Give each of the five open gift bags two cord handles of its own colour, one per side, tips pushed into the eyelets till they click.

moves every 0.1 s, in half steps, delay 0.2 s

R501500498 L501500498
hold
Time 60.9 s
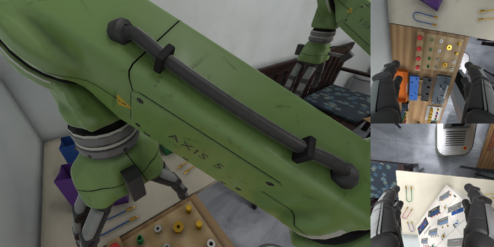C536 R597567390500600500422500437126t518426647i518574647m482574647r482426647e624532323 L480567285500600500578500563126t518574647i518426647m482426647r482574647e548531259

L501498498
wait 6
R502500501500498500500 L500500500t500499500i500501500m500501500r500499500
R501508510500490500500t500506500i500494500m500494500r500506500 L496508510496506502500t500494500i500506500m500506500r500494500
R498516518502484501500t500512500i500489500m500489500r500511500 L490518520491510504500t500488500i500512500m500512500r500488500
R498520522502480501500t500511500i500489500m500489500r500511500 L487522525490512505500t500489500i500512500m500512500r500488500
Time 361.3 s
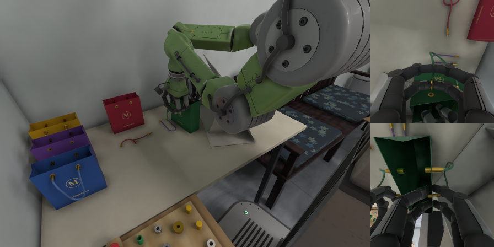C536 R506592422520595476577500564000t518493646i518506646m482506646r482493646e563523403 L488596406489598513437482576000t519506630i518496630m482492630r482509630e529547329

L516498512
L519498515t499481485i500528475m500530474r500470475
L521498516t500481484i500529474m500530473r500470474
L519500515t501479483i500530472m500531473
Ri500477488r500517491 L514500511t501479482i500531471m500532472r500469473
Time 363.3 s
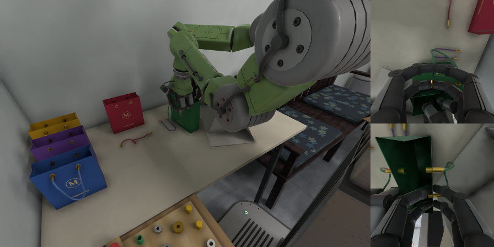C536 R506592422520595476577500564000t518494646i518506646m482506646r482494645e563523403 L492596409489598514437482576000t518507631i518496631m482492631r482509630e529547330

Li500528474
hold
hold
Li500528475
Rt500510495i500485493m500487494r500514493 Lt500481484i500527476m500527478r500473479
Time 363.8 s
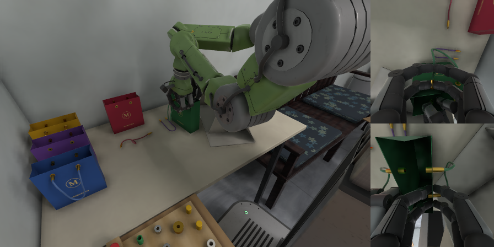C536 R506592422520595476577500564000t518494646i518506646m482506646r482494645e563523403 L492596409489598514437482576000t518507632i518496631m482492631r482509630e529547330

Rt500502499i500496499m500497499r500503499 Lt500490490i500516486m500517487r500483487
Rt500499500i500501500m500501500r500499500 Lt500505497i500495496m500498497r500501497
Rt500499500i500501500m500501500r500499500 Lt500514500i500483499m500487500r500512500
Rt500499500i500502500m500502500r500499500 Lt500515501i500482500m500485500r500514501
Rt500498500i500502500m500502500r500498500 Lt500510501r500513502
Rt500493500i500508500m500507500r500493500 Li500494501m500495501r500505501
Rt500487500i500513499m500512500r500487500 Li500499500
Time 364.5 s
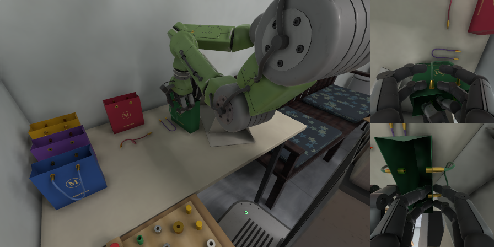C536 R506592422520595476577500564001t518492646i518509647m482509646r482492646e563523403 L491596409489598514437482576020t518519631i518483630m482482630r482517630e529547330

Rt500488500i500512500m500512500r500488501 Lt500499500m500501500
Lm500501500
Rt500496500
Rr500498500
hold
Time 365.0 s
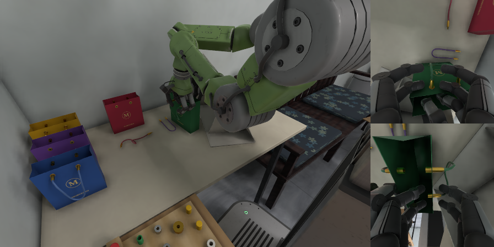C536 R506593422520595476577500564027t518478646i518522647m482522646r482479646e563523403 L491596409489598514437482576028t518522631i518478630m482478631r482522631e529547330

hold
Rt500498501 Lr500499500
hold
R501492498 L502494497
R501474498t501499500 L498480492497502501500
